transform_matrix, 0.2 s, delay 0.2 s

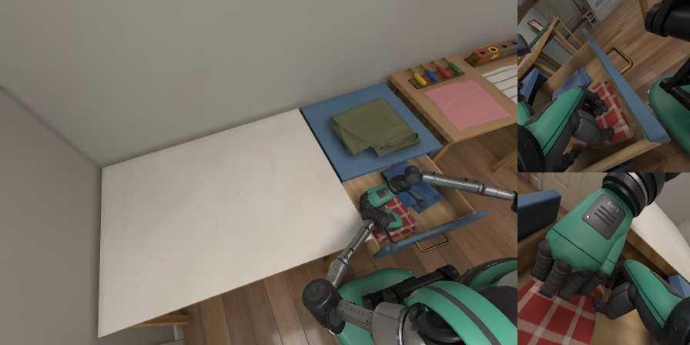R 435 -13 703, -1 -1 -100, 1 100 -1, 32, tips 15 23 124, 21 70 125, 4 70 125, -12 70 122, -28 73 109. L 339 -12 703, 0 0 -100, 2 100 0, 31, tips 15 -24 124, 21 -70 125, 4 -70 125, -12 -70 121, -28 -72 109. Base. Camera 178 484 1714, 51 -9 -86, -31 -95 -9
right matrix: -1.000 0.013 -0.007 0.435 0.013 1.000 -0.009 -0.013 0.007 -0.009 -1.000 0.703; gripper: 0.032; thumb: 0.015 0.023 0.124; index: 0.021 0.070 0.125; middle: 0.004 0.070 0.125; ring: -0.012 0.070 0.122; little: -0.028 0.073 0.109
left matrix: -1.000 0.015 -0.003 0.339 0.015 1.000 -0.001 -0.012 0.003 -0.001 -1.000 0.703; gripper: 0.031; thumb: 0.015 -0.024 0.124; index: 0.021 -0.070 0.125; middle: 0.004 -0.070 0.125; ring: -0.012 -0.070 0.121; little: -0.028 -0.072 0.109
base: 0.000 0.000 0.000

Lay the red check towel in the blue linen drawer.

right matrix: -1.000 0.012 -0.007 0.435 0.012 1.000 -0.009 -0.018 0.006 -0.009 -1.000 0.750; gripper: 0.031; index: 0.021 0.071 0.125; little: -0.028 0.072 0.109
left matrix: -1.000 0.016 -0.003 0.339 0.016 1.000 0.000 -0.014 0.003 0.000 -1.000 0.750; gripper: 0.032; thumb: 0.015 -0.023 0.124; index: 0.021 -0.069 0.125; middle: 0.004 -0.071 0.125; ring: -0.012 -0.071 0.121; little: -0.028 -0.071 0.109
